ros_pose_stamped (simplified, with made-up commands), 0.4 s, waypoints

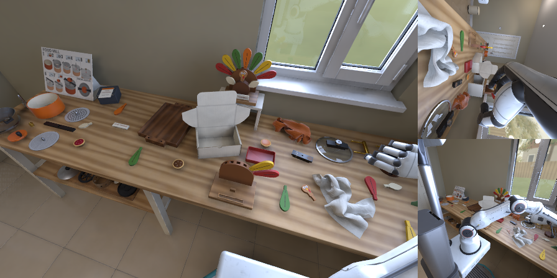R 640 -304 1024, 77 42 -48, -39 91 17, 30, tips 23 31 157, 23 102 158, 9 62 105, -14 57 94, -30 55 85. Base. Camera 19 176 1600, 66 19 -72, 28 -96 0
pose: {position: {x: 0.6400, y: -0.3042, z: 1.0242}, orientation: {x: -0.129, y: 0.850, z: 0.173, w: 0.481}}
gripper: {position: 0.0300}
thumb: {thumb_x: 0.0231, thumb_y: 0.0307, thumb_z: 0.1567}
index: {index_x: 0.0228, index_y: 0.1023, index_z: 0.1580}
middle: {middle_x: 0.0090, middle_y: 0.0616, middle_z: 0.1051}
ring: {ring_x: -0.0138, ring_y: 0.0566, ring_z: 0.0939}
little: {little_x: -0.0300, little_y: 0.0554, little_z: 0.0846}
base: {forward: 0.0000, left: 0.0000, turn_left: 0.000}

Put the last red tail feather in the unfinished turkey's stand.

pose: {position: {x: 0.6234, y: -0.2991, z: 0.9889}, orientation: {x: -0.337, y: 0.818, z: 0.103, w: 0.454}}
gripper: {position: 0.0297}
index: {index_x: 0.0226, index_y: 0.1024, index_z: 0.1581}
middle: {middle_x: 0.0090, middle_y: 0.0615, middle_z: 0.1049}
ring: {ring_x: -0.0138, ring_y: 0.0566, ring_z: 0.0935}
little: {little_x: -0.0297, little_y: 0.0554, little_z: 0.0843}
base: {forward: 0.0000, left: 0.0001, turn_left: 0.000}
